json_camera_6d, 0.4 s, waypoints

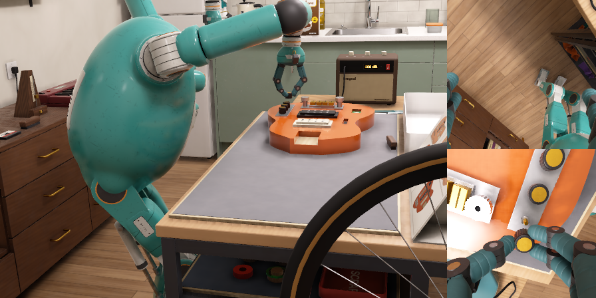R 213 -185 1841, 0 96 29, -99 4 -13, 12, tips 0 -14 145, 12 15 146, -12 15 146. L -34 -389 2219, 5 96 29, 50 23 -84, 126, tips 0 75 145, 12 -74 147, -12 -74 147. Base. Camera 1324, -4 -96 -29
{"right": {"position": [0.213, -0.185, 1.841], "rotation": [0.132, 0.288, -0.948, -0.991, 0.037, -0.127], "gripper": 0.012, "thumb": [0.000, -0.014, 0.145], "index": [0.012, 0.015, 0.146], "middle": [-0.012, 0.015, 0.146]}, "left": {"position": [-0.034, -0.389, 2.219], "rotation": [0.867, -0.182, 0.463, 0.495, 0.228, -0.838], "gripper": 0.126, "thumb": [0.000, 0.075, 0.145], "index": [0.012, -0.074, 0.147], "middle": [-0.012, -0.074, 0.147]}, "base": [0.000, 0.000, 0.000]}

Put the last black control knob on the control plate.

{"right": {"position": [0.212, -0.177, 1.833], "rotation": [0.219, 0.273, -0.937, -0.976, 0.059, -0.211], "gripper": 0.000, "thumb": [0.000, -0.006, 0.142], "index": [0.012, 0.008, 0.144], "middle": [-0.012, 0.008, 0.144]}, "left": {"position": [-0.034, -0.390, 2.219], "rotation": [0.868, -0.182, 0.462, 0.494, 0.228, -0.839], "gripper": 0.126, "thumb": [0.000, 0.075, 0.145], "index": [0.012, -0.074, 0.147], "middle": [-0.012, -0.074, 0.147]}, "base": [0.000, 0.000, 0.000]}
